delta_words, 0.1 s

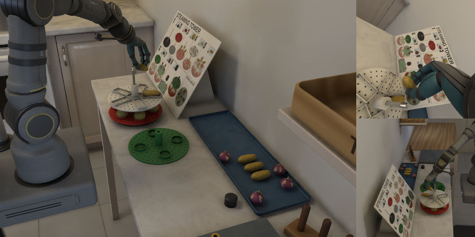R -124 464 1099, 18 98 -11, 52 0 85, 19, tips 13 21 104, 18 52 106, 3 52 105. Base. Camera 639, 0 53 85, 100 -1 0

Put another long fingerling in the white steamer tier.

R left 56 down 32 near 4 cw 1 close 15t501507498i500494498m500498499 B500500500
